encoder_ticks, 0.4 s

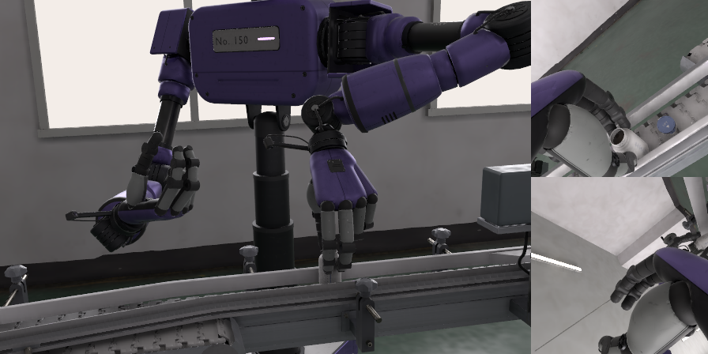R joints 26 -1 -36 69 142 -67 59, 659 158 1183, -16 30 94, 11 95 -29, 69, tips 26 34 218, 41 129 219, 11 130 219, -17 70 116, -37 68 104. L joints 96 72 -124 138 35 -87 120, 536 519 942, -1 1 -100, -72 -70 0, 41, tips 26 -48 217, 42 -116 219, 11 -114 220, -18 -76 98, -39 -73 89. Torso joints 585. Camera 1556 1073 1391, -79 -57 -22, -57 82 -3
2342,2035,1640,2834,3667,1291,2714,69,26,34,218,41,129,219,11,130,219,-17,70,116,-37,68,104,3138,2864,642,3614,2446,1054,3418,41,26,-48,217,42,-116,219,11,-114,220,-18,-76,98,-39,-73,89,585

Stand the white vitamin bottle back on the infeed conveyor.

2342,2034,1640,2831,3667,1290,2712,69,25,34,217,42,129,219,11,130,219,-17,70,116,-37,68,104,3132,2869,645,3613,2440,1062,3418,26,25,-61,215,41,-111,218,11,-107,217,-18,-76,98,-38,-72,89,585
